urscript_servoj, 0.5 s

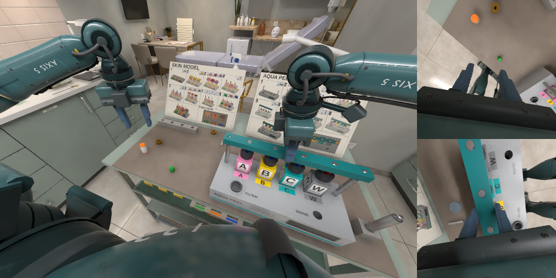R joints 108 23 -97 101 -76 98 -13, 416 -83 198, 0 -20 -98, -100 0 0, 32. L joints 103 79 -81 119 -77 107 -107, 349 350 226, 0 0 -100, 50 -87 -1, 49. Torso joints 405. Base. Camera 107 30 478, 68 26 -68, 36 -93 0
servoj([1.8901, 0.3951, -1.6880, 1.7608, -1.3240, 1.7174, -0.2294]) # right
rq_move(181) # right
servoj([1.8000, 1.3720, -1.4220, 2.0838, -1.3419, 1.8760, -1.8714]) # left
rq_move(141) # left
set_torso([0.405])
set_base([0.000, 0.000, 0.0000])

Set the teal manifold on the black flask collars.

servoj([1.8686, 0.3962, -1.7009, 1.7704, -1.3464, 1.6985, -0.2225]) # right
rq_move(203) # right
set_base([0.000, 0.000, -0.0002])
